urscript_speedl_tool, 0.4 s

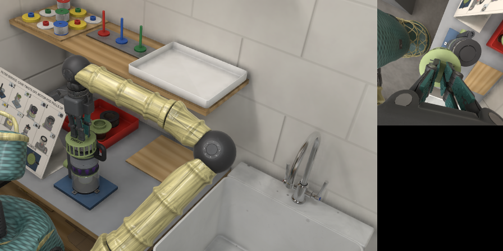R -262 927 1206, 1 100 -1, 46 0 89, 13. Base. Camera 1261, 6 58 81, 100 -10 0

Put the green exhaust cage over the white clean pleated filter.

speedl(in_tool([0.105, 0.154, -0.002, -0.01, -0.01, 0.20]), a=5)
rq_move(239)
set_base([0.000, 0.000, 0.000])
